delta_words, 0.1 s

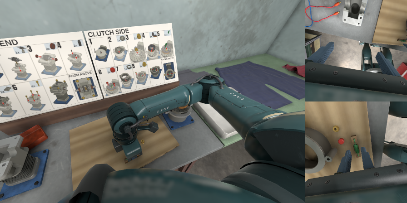R -78 444 182, 0 100 0, 48 0 -88, 26. L -407 180 46, 0 100 0, 93 0 37, 110. Base. Camera 1308, 0 70 71, 100 0 0

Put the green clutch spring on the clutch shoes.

R left 1 down 7 near 1
